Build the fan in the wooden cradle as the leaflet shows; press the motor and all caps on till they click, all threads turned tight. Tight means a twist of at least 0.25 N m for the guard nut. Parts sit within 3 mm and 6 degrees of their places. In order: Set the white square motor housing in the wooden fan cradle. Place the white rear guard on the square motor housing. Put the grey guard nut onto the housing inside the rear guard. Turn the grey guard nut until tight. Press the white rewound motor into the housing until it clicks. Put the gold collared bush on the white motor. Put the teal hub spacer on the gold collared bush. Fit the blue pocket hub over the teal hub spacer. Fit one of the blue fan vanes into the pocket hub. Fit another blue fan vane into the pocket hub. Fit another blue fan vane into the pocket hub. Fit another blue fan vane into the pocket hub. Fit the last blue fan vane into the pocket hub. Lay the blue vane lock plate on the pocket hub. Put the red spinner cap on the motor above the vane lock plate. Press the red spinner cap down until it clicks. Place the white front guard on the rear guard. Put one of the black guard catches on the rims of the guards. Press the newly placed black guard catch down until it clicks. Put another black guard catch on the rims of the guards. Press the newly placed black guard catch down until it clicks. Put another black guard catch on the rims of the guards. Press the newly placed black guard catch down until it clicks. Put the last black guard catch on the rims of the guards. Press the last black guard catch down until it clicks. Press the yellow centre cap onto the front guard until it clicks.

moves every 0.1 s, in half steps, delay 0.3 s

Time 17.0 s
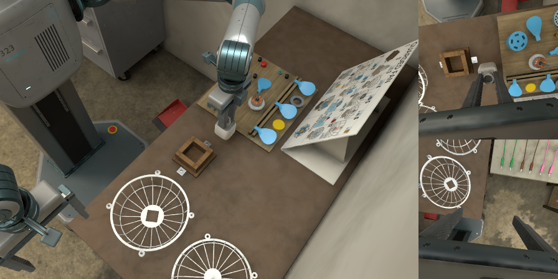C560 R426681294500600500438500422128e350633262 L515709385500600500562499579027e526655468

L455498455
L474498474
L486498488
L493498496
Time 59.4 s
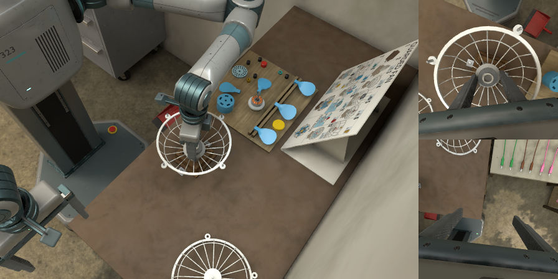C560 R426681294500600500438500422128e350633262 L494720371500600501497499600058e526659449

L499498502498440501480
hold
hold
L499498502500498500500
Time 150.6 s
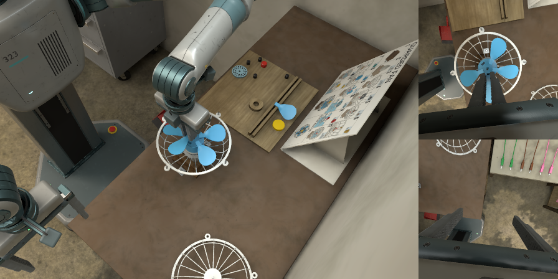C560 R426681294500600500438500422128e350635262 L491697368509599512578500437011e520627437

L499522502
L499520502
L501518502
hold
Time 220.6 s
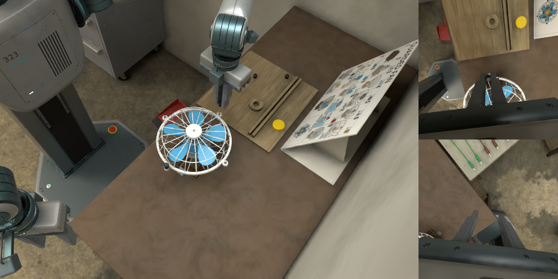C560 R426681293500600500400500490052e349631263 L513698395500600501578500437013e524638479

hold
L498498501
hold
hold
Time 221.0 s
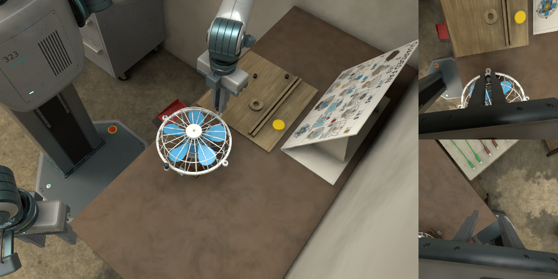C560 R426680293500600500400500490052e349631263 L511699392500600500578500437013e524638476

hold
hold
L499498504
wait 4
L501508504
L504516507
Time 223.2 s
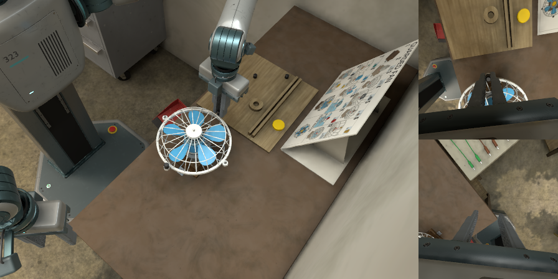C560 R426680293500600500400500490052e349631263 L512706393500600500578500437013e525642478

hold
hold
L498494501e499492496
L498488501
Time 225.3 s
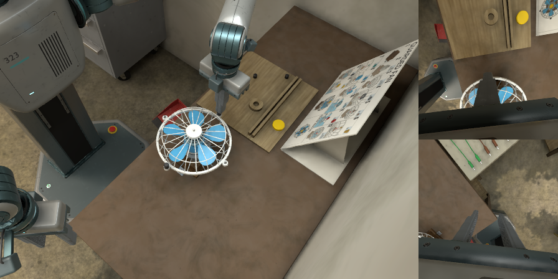C560 R426680293500600500400500490052e349632263 L513704394499600500578500437000e524640479

hold
hold
hold
L497530503
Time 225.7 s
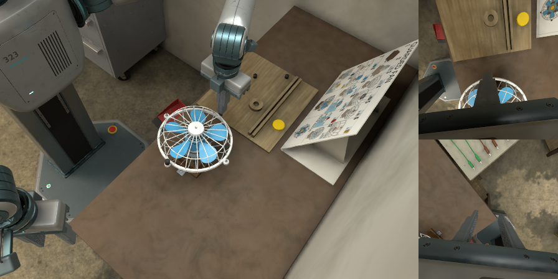C560 R426680293500600500400500490052e349632263 L514706395500600499578499437000e524642480

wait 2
L494518502
L494504500
L491494497
L488484495
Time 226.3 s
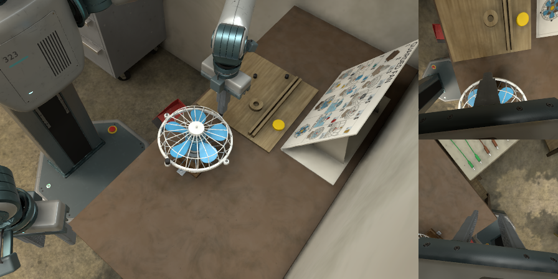C560 R426681293500600500400500490052e349632263 L514706395500600499578499437000e524642480

L488474493
L492466500
L510470528e495484525
L533482561
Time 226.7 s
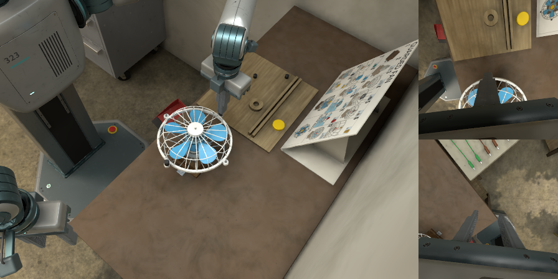C560 R426681293500600500400500490052e349632263 L513704394499600500578500437000e524641479

L551506593
L560528611
L565544620
L567550622500498500524
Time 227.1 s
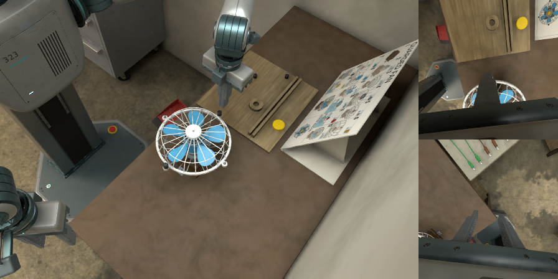C560 R426680293500600500400500490052e349631263 L517701401499600500578500437000e523640486

L568554624
L566552622
L566554624501500498500
L566552622
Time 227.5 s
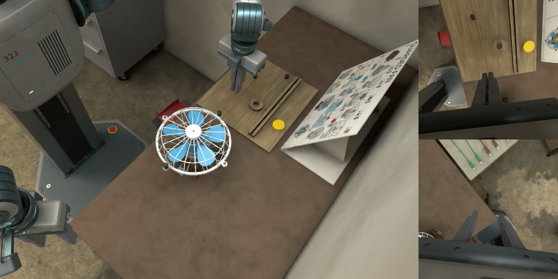C560 R426680293500600500400500490052e349631263 L527708420499600499578500438024e517646505

L564550617
L559546608
L547536586
L533526563502498499500
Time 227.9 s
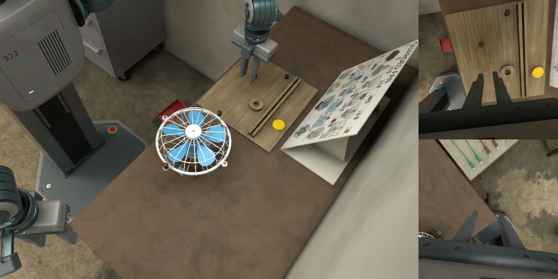C560 R426680293500600500400500490052e349631263 L537716437499600499578500438024e512650516

L519514536
hold
hold
hold
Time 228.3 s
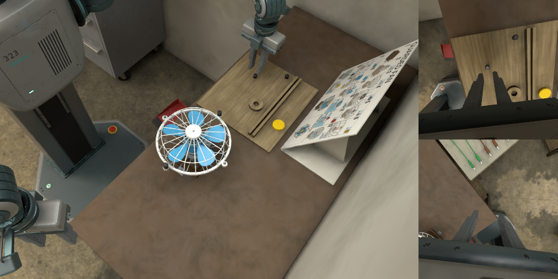C560 R426680294500600500400500490052e349631263 L545722450499600500578500438024e506653525

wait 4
L496496499
hold
hold
hold
L498512499499500498500
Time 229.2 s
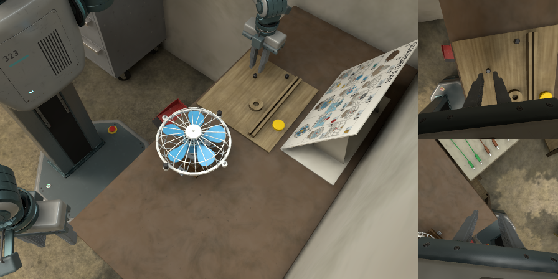C560 R426680293500600500400500490052e349631263 L545723451499600500579501438024e505653526

L499528498
Re500502500 L498548499e503504495
L500558500
L498552501
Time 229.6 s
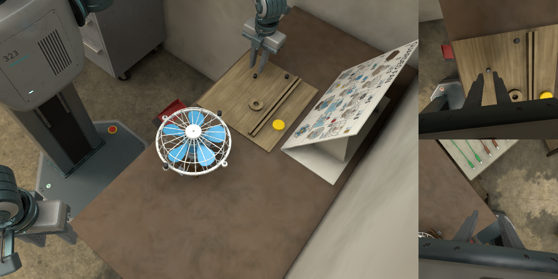C560 R426680293500600500400500490052e349631263 L545723451500600500579500438024e505653526

L498536501
L498520499
hold
hold
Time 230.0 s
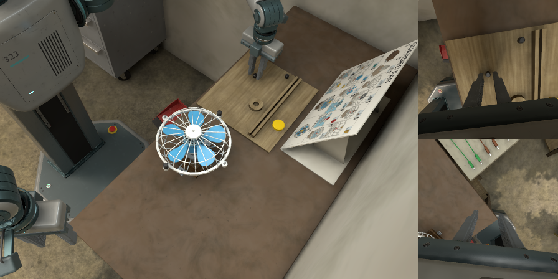C560 R426680293500600500400500490052e349631263 L545732451500600500579500438024e505654526

L498498501
L498498501500502500476
hold
hold
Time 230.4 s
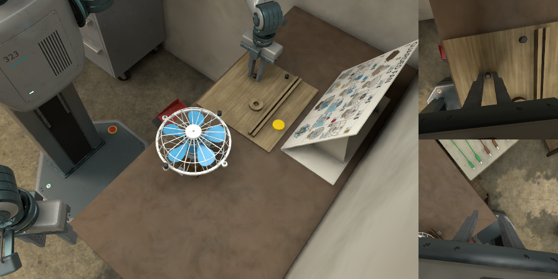C560 R426680293500600500400500490052e349631263 L545734451500600500579500438024e505655526

hold
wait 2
L498484501
L497466497500498500500
L492442479499490498500
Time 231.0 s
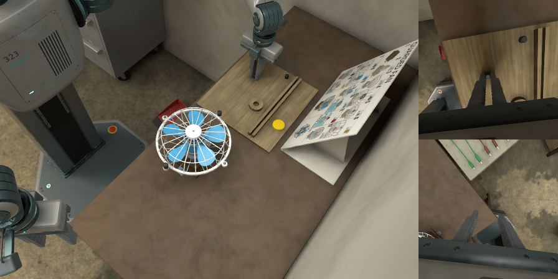C560 R426680293500600500400500490052e349631263 L545734451500600500578500438013e505655526

L485426456500480500500
L475424424500466500500
L469430396500454500500
L464438377500446500500e556472406
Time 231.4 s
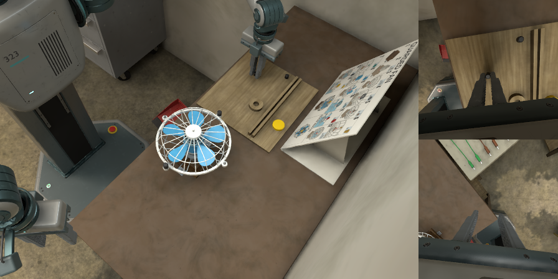C560 R426680294500600500400500490052e349631263 L545727449501600500581499441013e506654525

L461440368500442500500e557468396
L458442366500440500500e554464388
L458442366500440500500
L458442366500438500500
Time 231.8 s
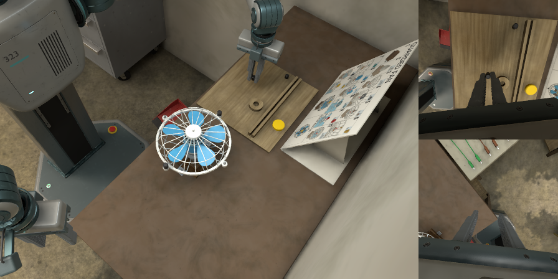C560 R426680293500600500400500490052e349631263 L540717431501600500593499465013e514650512

L458442366498438501500
L458442366498438501500
L460442366498440501500e526460369
L460442366500440500500e518456365
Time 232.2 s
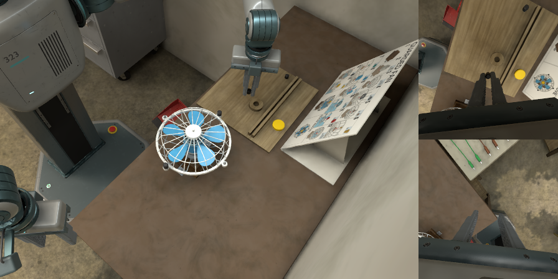C560 R426680293500600500400500490052e349631263 L534709412501600501600499493013e520646499

L459444368500440500500e512454365
L460446374500440500500e504460367
L462450380498442501500e498462375
L464462377498442501500e492468375
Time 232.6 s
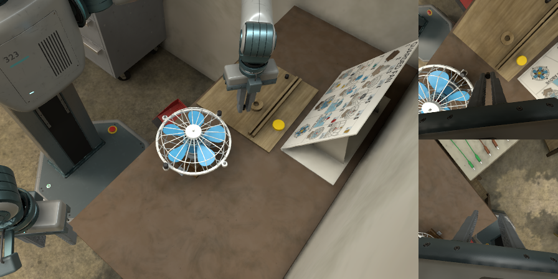C560 R426681293500600500400500490052e349631263 L528699388500600501595500530013e525638473

L463474375498444499500
L464500377498448499500
L465522389499452498500
L473534416498464501500
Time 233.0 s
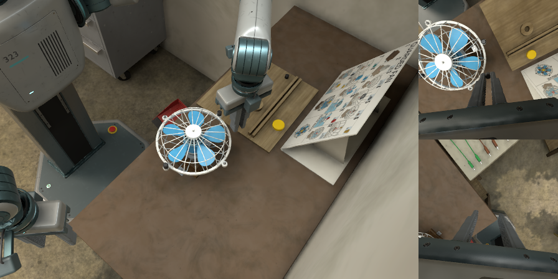C560 R426680293500600500400500490052e349631263 L522693369500600501581500559013e524632453

L482532447498474501500
L491522471
L494512487498492499500
L496506495
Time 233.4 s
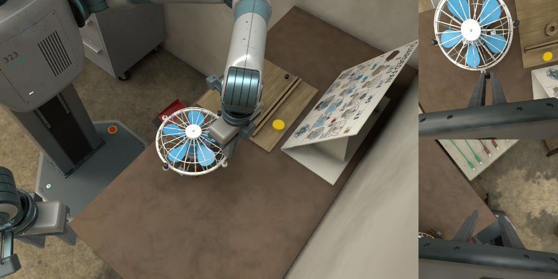C560 R426681293500600500400500490052e349631263 L518696354500600501567499574013e522632440

L498502499500498500500
hold
hold
hold
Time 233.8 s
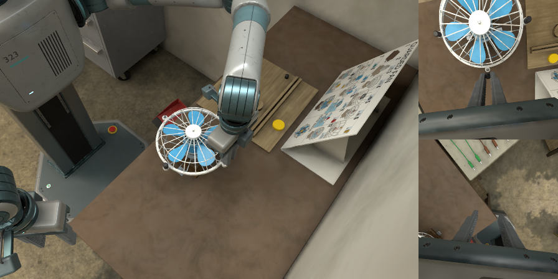C560 R426680293500600500400500490052e349631263 L517699351500600500563500577013e522634437

hold
hold
L501498504
L502498506
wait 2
L499498502
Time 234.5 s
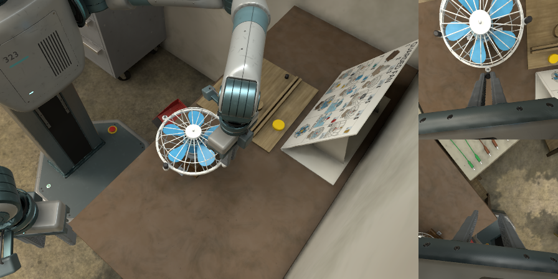C560 R426681293500600500400500490052e348631263 L517699351500600500563500577013e522634437

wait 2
L495508504
L493516506
L493524506
L495526506499500498500
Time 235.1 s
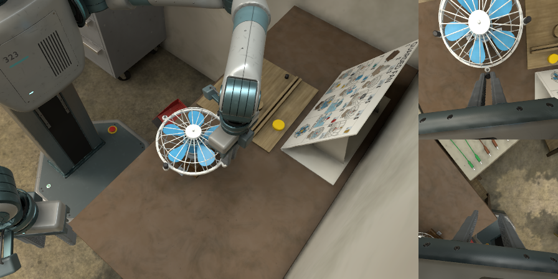C560 R426681293500600500400500490052e349631263 L517699352500600500563500577013e522634437

L497526503
L497522503
L499520502e501506496
L499516502
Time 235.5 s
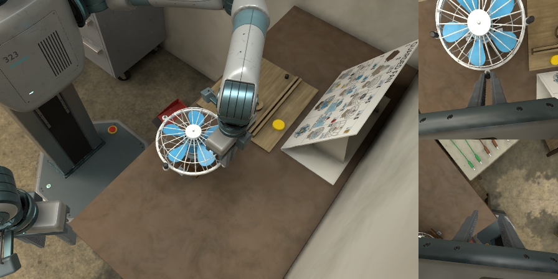C560 R426681293500600500400500490052e349631263 L516703352500600500563500577013e522636437

hold
hold
hold
hold
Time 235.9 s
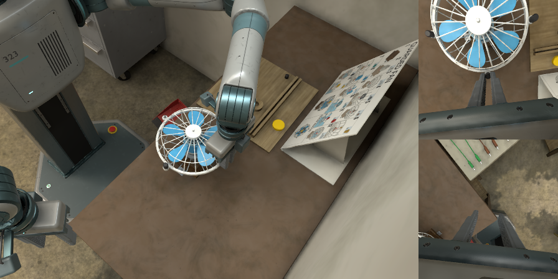C560 R426680293500600500400500490052e348631263 L516706352501600500563500577013e523637437

L499498502500500500510
L499498502500500500508
hold
hold
hold
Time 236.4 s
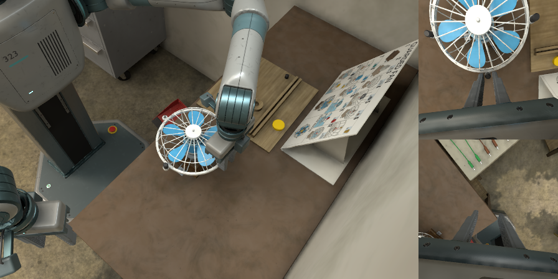C560 R426681293500600500400500490052e348631263 L516706352501600500563500577021e523637437

L499492502
L499484502
L499476502
L499476502
L499482502
hold
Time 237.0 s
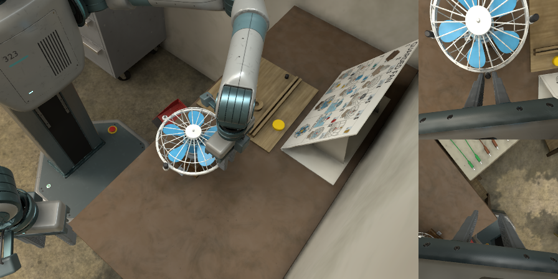C560 R426681293500600500400500490052e348631263 L516705352501600500563500577021e522636437

hold
L499498502500500500479
L499498502
hold
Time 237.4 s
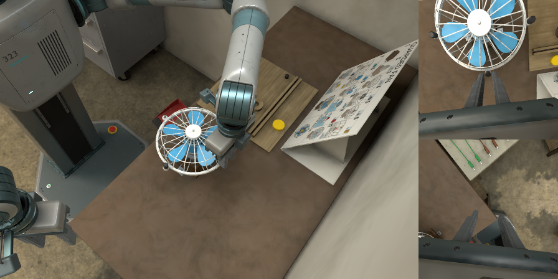C560 R426681293500600500400500490052e348631263 L516703352501600500563500577021e522635437

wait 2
L502506499
L504516499
L507526496
L507530496
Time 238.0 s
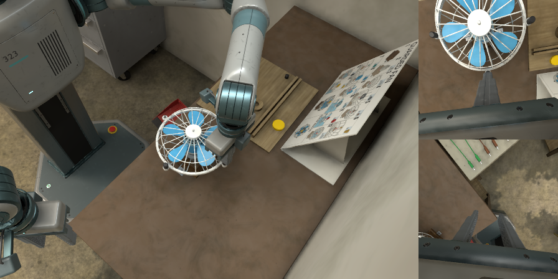C560 R426681293500600500400500490052e348631263 L516703352501600500563500577000e522635437

L504534499
L501536502
L499534502
L499532504
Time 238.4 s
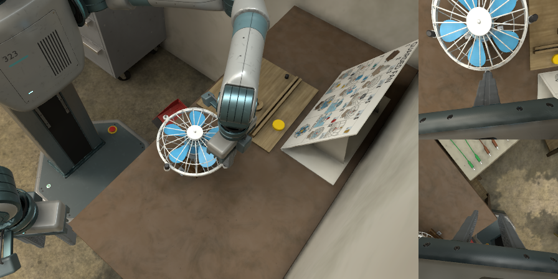C560 R426680293500600500400500490052e348631263 L518705351501600500563500578000e522637436

hold
hold
L498518507
L496504507
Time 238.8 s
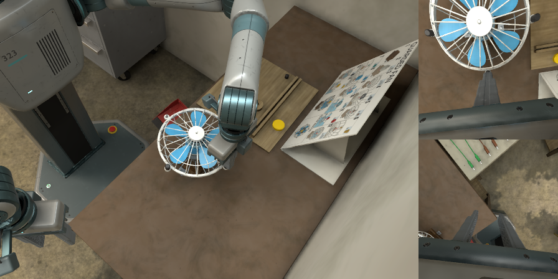C560 R426680293500600500400500490052e349631263 L518706350501600499563500577000e522638436

L493494511
L489484514
L489470514
L493456519
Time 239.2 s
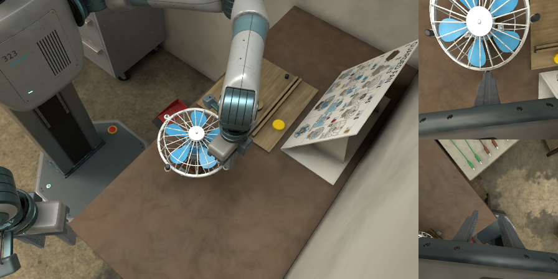C560 R426681293500600500400500490052e349631263 L518706351501600500563500577000e522638436

L508436533e499468525
L527426557e503462551
L547442588e508474583
L561470613e512494605
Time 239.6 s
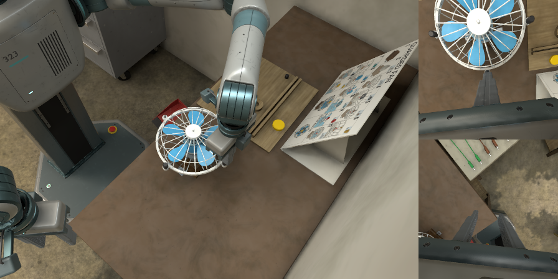C560 R426680293500600500400500490052e348631263 L517700353501600500563500577000e522634438

L569504628e514516617
L573526633501498502524e511528620
L573538633e506534619
L572542631e501536616
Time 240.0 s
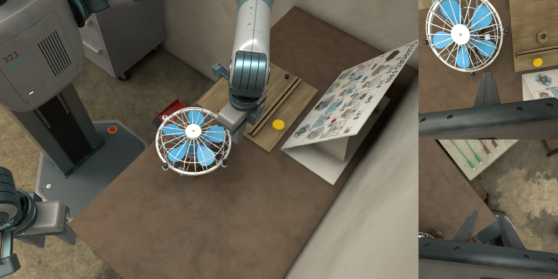C560 R426681293500600500400500490052e348631263 L524693366501600500563500577000e523631449

L572542631e496536614
L572544631e493534609
L570544631
L570544631
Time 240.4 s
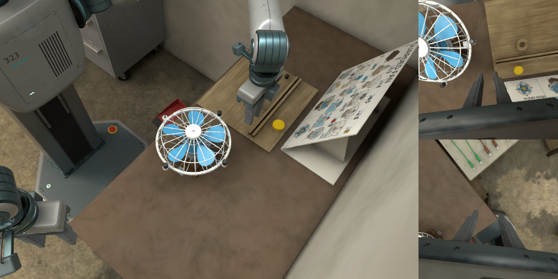C560 R426680293500600500400500490052e349631263 L536699386500600500563501578024e525636469

L570546631
L572544629
L572544629
L572542629e474526574
